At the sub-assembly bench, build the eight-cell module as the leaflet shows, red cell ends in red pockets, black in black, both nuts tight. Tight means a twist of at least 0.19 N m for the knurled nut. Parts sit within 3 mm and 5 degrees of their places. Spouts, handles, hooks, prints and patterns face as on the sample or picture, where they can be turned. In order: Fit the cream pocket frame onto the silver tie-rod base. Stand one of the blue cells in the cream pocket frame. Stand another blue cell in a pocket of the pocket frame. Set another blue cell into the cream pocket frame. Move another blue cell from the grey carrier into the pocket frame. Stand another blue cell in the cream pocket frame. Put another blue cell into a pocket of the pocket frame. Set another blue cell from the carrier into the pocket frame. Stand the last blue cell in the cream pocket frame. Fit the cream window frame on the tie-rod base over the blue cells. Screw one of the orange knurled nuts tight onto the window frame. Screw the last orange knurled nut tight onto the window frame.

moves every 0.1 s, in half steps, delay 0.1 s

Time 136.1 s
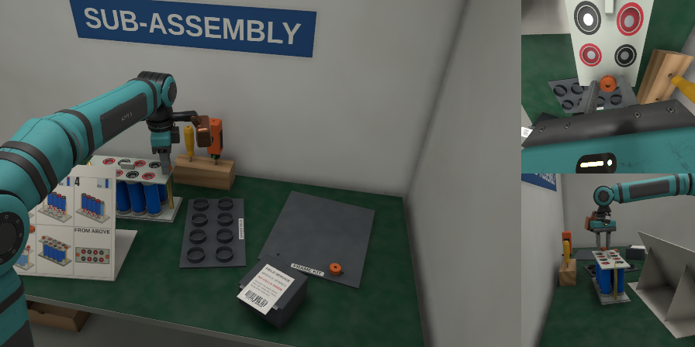C536 R438659479500600500475500597036

R499498498502360499500
R499498498502358499500
R499496498500358500500
R501498497500358500500
R501498497500360500500
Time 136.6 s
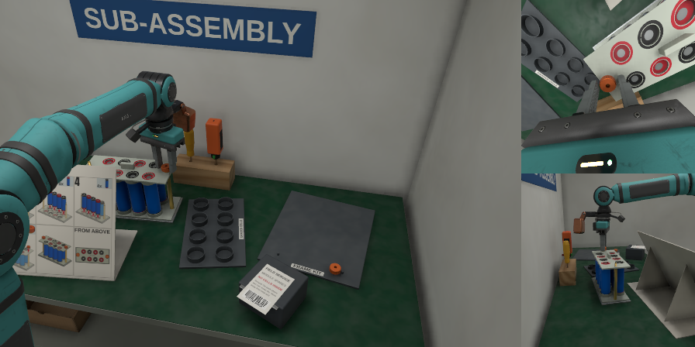C536 R438659478500600500406500533036

R501498497502360499500
R499496498502360499500
R499496498502358499500
R499498498500358500500
R499498498500358500500
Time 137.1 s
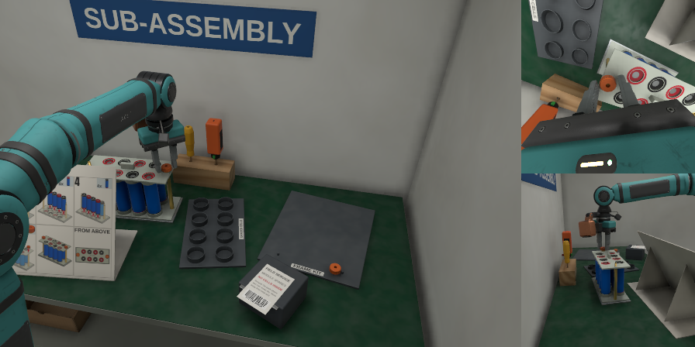C536 R438659478500600500420501440036

R499498498500360500500
R499498498500366500500
R499498498500404500500
R501498497500446500500
R501498497500480500500
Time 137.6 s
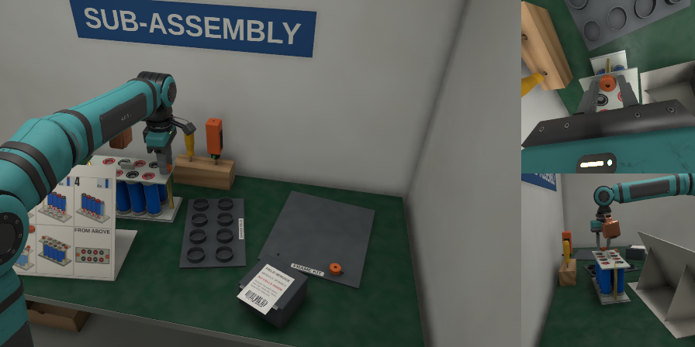C536 R438659478500600500495500400036

R501498497500494500465
hold
hold
hold
R499498498500508500500
R499498498500544500500
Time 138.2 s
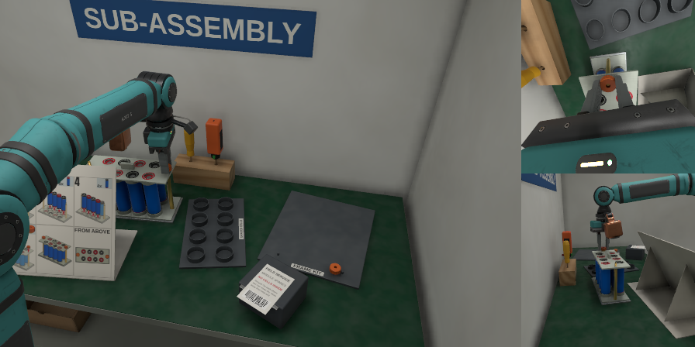C536 R438659478500600500500500400026

R499498498500588500500
R499498498500622500500
R499498498498636501500
R499498498499640503500
R499498498499640503500
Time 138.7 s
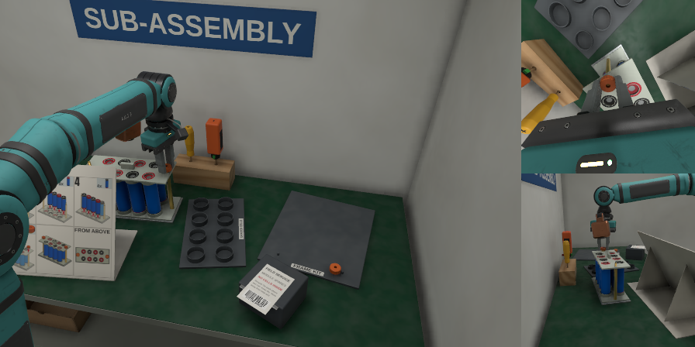C536 R438659478500600500447500415026

R499498498499640503500
R499498498499640503500
R499498498499642503500
R499498498499642503500
R499498498501642502500
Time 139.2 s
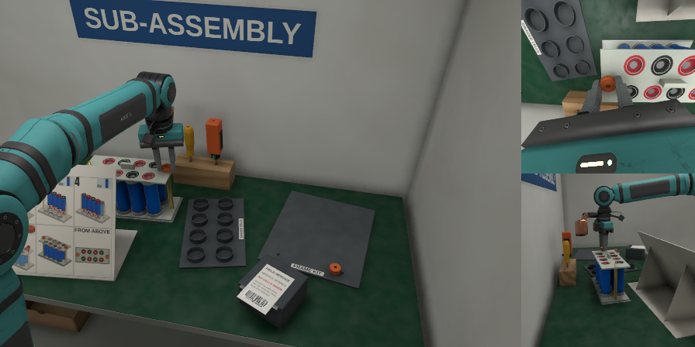C536 R438660478501600500400501497026

R499498498501640502500
R499498498501642504500
R499498498501634504500
R499498498501600504500
R499498498501558502500
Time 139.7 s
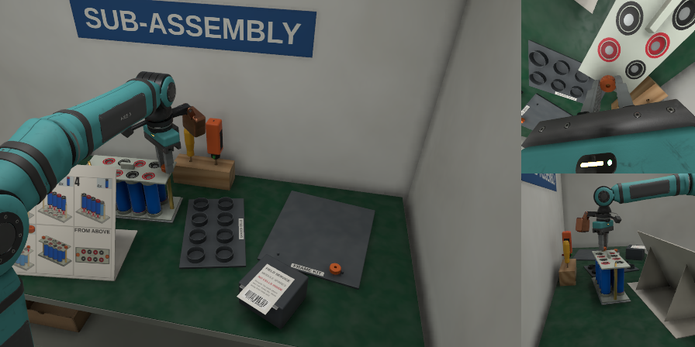C536 R438660478501600500440501580026

hold
hold
hold
hold
R500498500500506500515
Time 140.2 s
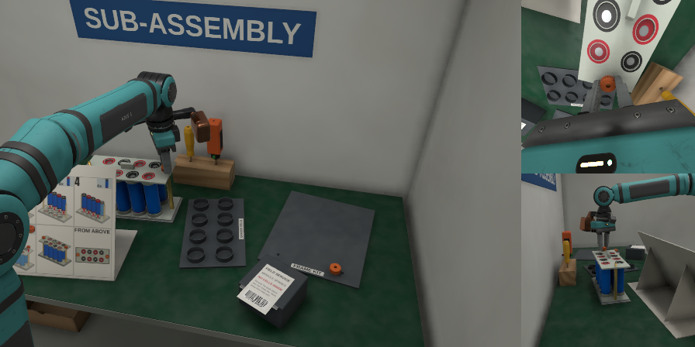C536 R438660478500600500460500592026

hold
hold
hold
R503478495500500500500
R504446494500496500500
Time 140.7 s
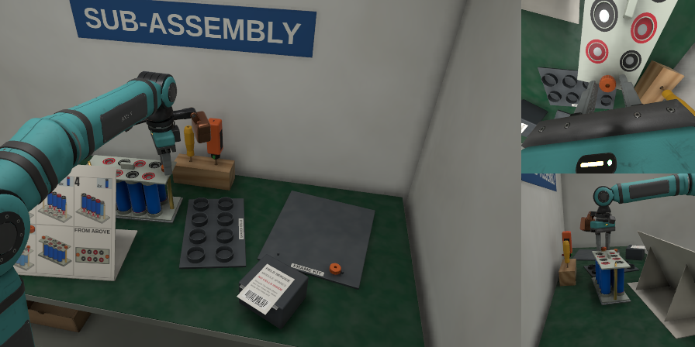C536 R438660479500600500462500592041

R526422483502486499504
R559418468502474499500
R593438450500464500500
R614464438500458500500
R625490432500456500500
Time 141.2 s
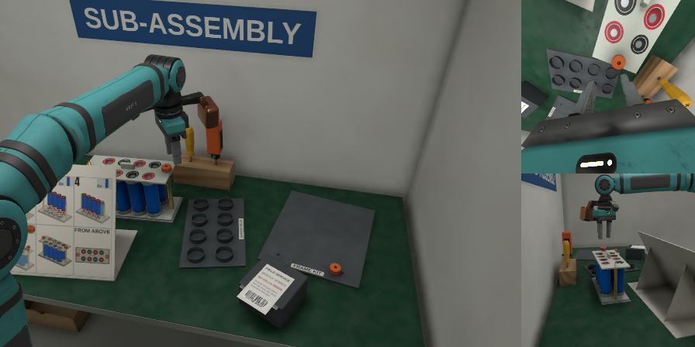C536 R447647474500600500449500586045

R628506429500456500500
R629516431500456500500
R629524431499456498500
R627530432501456497500
R625534432501456497500
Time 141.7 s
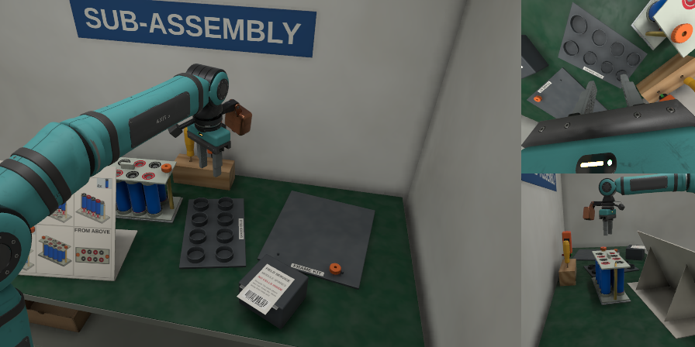C536 R473649460499600500425499567045

R625536432501456497500
R625538432499456498500
R625538432499456498500
R623538433499456498500
R623534433499456498500
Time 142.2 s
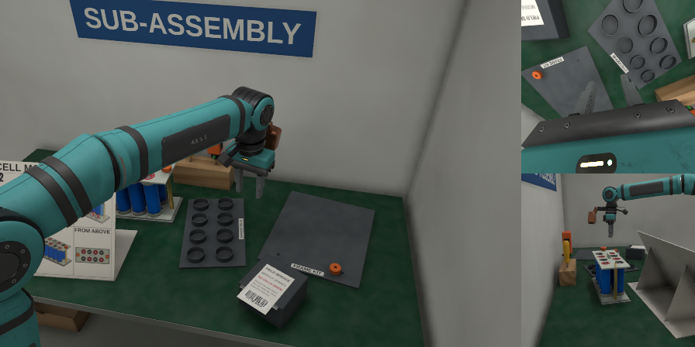C536 R499657447499600500409499541045

R623534433499456498500
R625534432499456498500
R625536432499456498500
R623538433499456498500
R621542434499456498500
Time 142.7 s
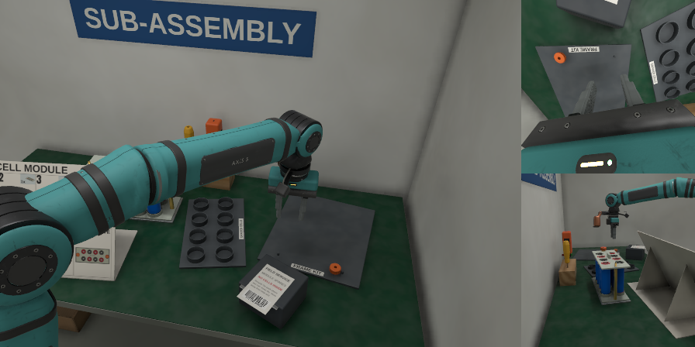C536 R524665434499600500401499511045

R618550437499456498500
R614558438499456498500
R598568446499460498500
R573574459499464498500
R544566475500472500500
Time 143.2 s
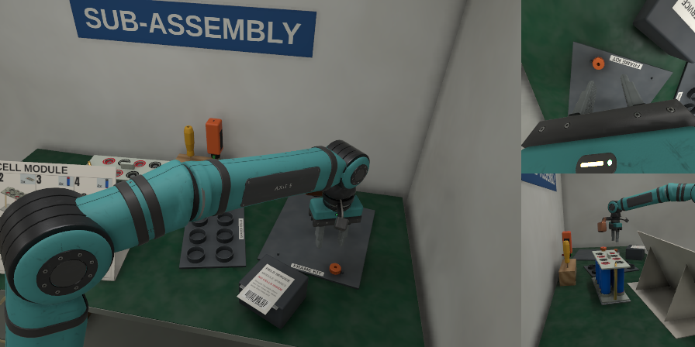C536 R547676422500600500402500481045

hold
hold
R499502496
hold
hold
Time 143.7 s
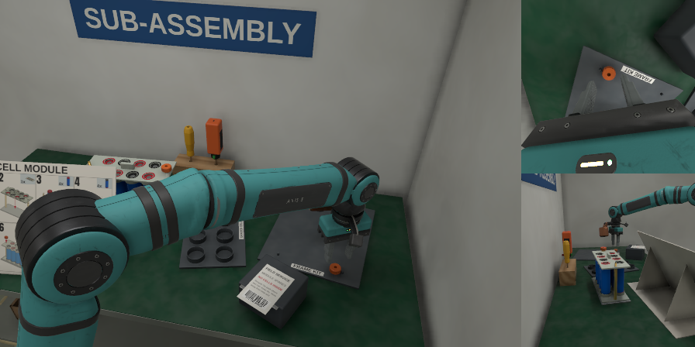C536 R551683420499600500404499471045

hold
hold
hold
R496496501
hold
hold
R497498499
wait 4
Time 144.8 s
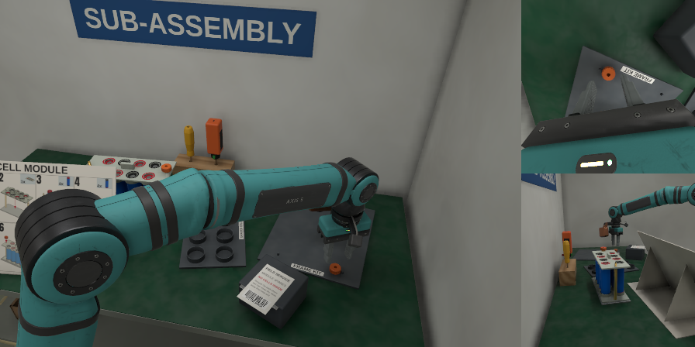C536 R551684420499600500404499472045

hold
R495520497
R495542497
R495556497
R497552499
R497532497
R497514499
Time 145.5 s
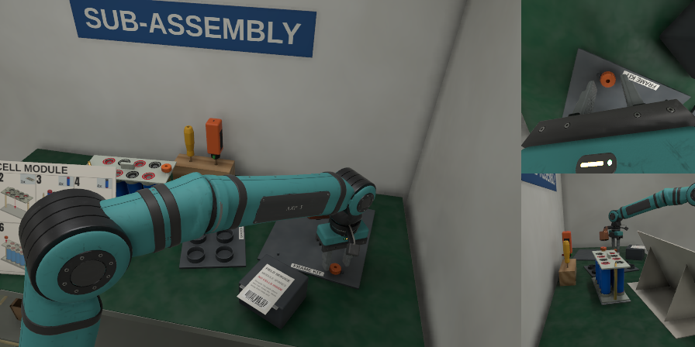C536 R551691420499600500404499472045

R497502499
R497498499501500497460
R497498499501500497460
R497498499500500500464
R497496499500500500500
